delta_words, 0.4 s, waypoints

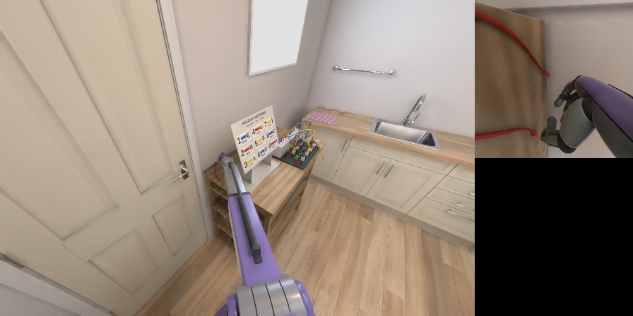R -80 743 968, 38 63 68, -86 -3 52, 6, tips 18 30 104, 18 66 105, 6 36 86, -9 31 78, -18 32 70. Base. Head -40 36. Camera 1696, 0 59 81, 100 0 0

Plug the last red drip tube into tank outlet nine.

R right 56 down 6 away 59 tipaway 1 cw 18 tipright 1 open 1t500499500i500500500m500500500r500500500l500500501 B500500500
